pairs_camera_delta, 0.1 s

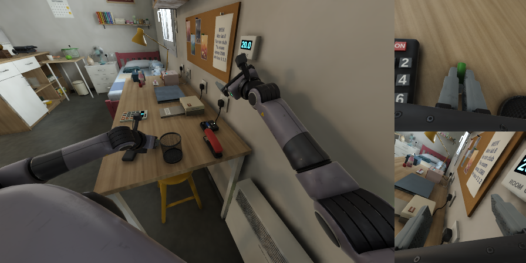R 125 -216 516, -25 -59 77, 76 -61 -22, 94. L -195 50 602, 15 14 98, 98 11 -17, 12. Camera 1171, 0 -80 -60

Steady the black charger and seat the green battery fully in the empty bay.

R: position x=+0 y=+0 z=+0 | L: position x=+0 y=+0 z=+0 rotation rx=+0.0 ry=+0.0 rz=-0.2 grip=-12
